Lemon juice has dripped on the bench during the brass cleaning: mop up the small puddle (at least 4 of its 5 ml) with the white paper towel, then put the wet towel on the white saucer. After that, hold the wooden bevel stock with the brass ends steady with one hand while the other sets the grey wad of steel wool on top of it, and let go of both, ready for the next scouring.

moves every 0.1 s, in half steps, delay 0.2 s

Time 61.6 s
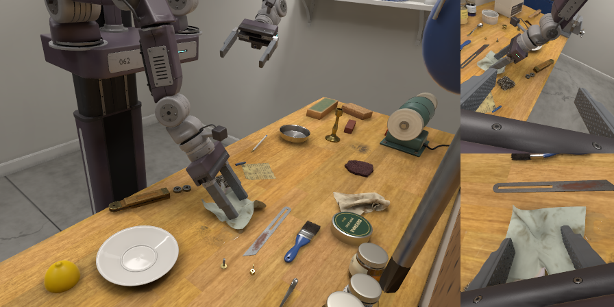C529 R513622399559579480468500405066e453511429 L511556483461544419408492539110e507470542

R490500488
R490500488
R490500488
R490500488
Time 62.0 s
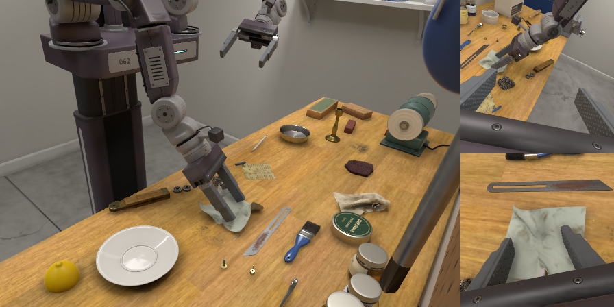C529 R511622396559579480468500405066e452511428 L511556483461544419408492539110e507470542

R492500489
R492500489
R490500488
R490500488
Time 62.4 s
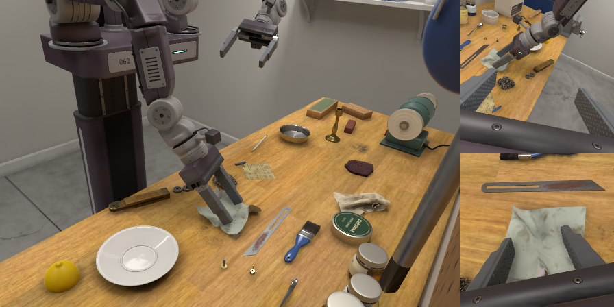C529 R510622394559579480468500405066e451511426 L511556483461544419408492539110e507470542

R492500489
R493500487
R493500487
R493500487
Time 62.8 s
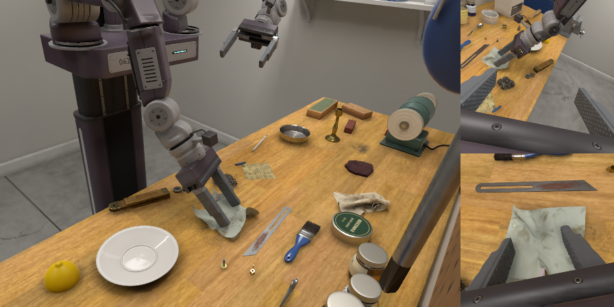C529 R508622392559579480468500405066e449511425 L511556483461544419408492539110e507470542

R495500488
R496500487
R496500487
R496500487
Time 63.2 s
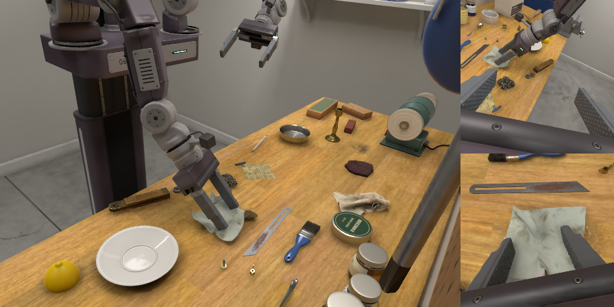C529 R508622390558579480468500405066e449512424 L511556483461544419408492539110e507470542

R496500487
R496500487
R495500488
R493500487
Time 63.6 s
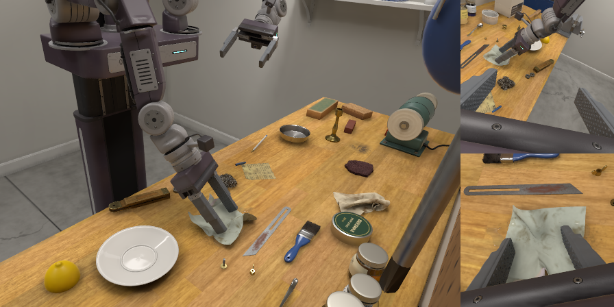C529 R507622387558579480468500405066e447512423 L511556483461544419408492539110e507470542

R493500487
R493500487
R493500487
R493500487
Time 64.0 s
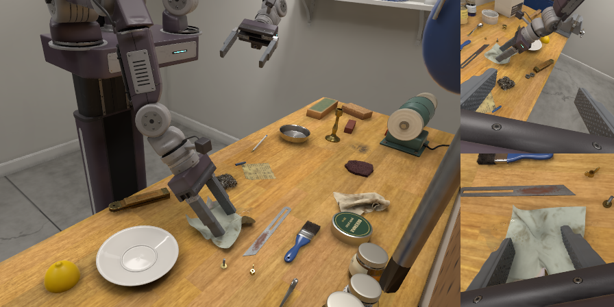C529 R506622385559579480468500405066e446513421 L511556483461544419408492539110e507470542

R493500487
R492500489
R492500489
R492500489
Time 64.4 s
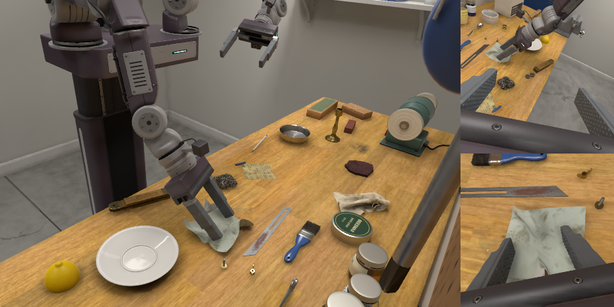C529 R505622382559579480468500405066e445514420 L511556483461544419408492539110e507470542

R492500489
R492500489
R490500488
R490500488
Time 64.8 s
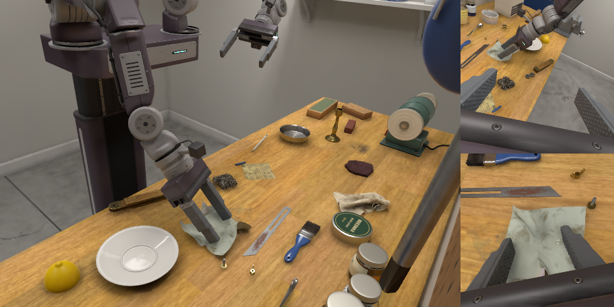C529 R503623380559579480468500405066e444514419 L511556483461544419408492539110e507470542

R491500491
R493500492
hold
R496500498
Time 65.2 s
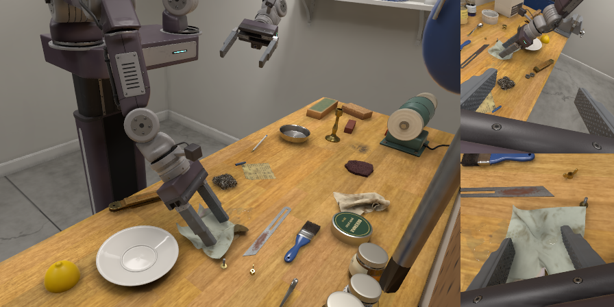C529 R502623378559579480468500405066e442515418 L511556483461544419408492539110e507470542

hold
hold
R501500503
R505500507
